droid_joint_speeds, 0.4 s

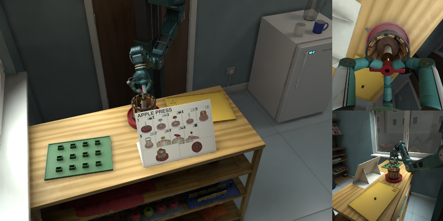R joints 88 53 87 27 -104 153, 152 -546 198, 1 -2 -100, -70 72 -2, 25, tips 0 -21 135, 17 10 135, -20 11 136. Torso joints 598. Base. Camera 965 -1781 1344, -36 67 -65, 88 47 -1

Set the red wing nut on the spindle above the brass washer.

[0.00, -0.03, 0.00, 0.00, 0.03, -0.01, 0.93, 0.000, 0.000, 0.000, 0.000, 0.000, 0.000, 0.000, 0.000, 0.000, 0.000, 0.000, 0.000, 0.000]
